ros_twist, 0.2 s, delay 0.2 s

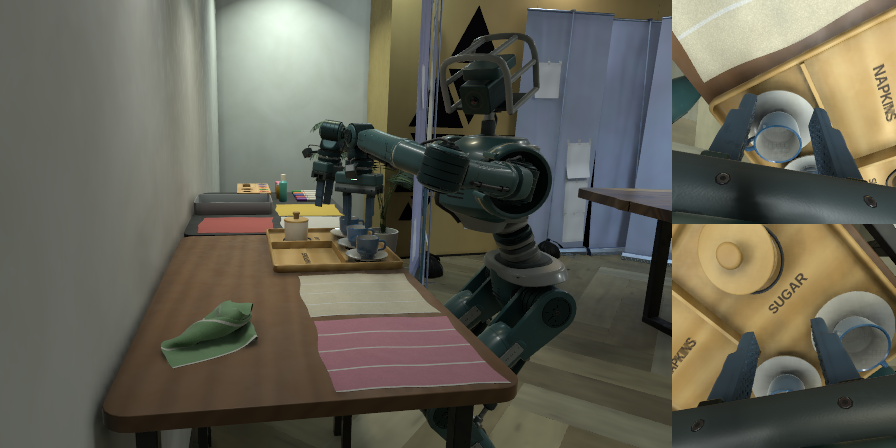R 467 -139 929, 11 -4 -99, -52 -85 -3, 46. L 407 145 927, -1 0 -100, 80 -60 -1, 47. Base. Camera 620 1379 1185, -12 -97 -21, -99 12 2

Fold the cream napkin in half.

right_twist: {linear: {x: -0.062, y: 0.010, z: -0.005}, angular: {x: 0.05, y: 0.06, z: -0.61}}
right_gripper: {position: 0.046}
left_twist: {linear: {x: -0.041, y: -0.018, z: -0.014}, angular: {x: 0.01, y: 0.00, z: 0.62}}
left_gripper: {position: 0.047}
cmd_vel: {linear: {x: 0.000, y: 0.000}, angular: {z: 0.00}}
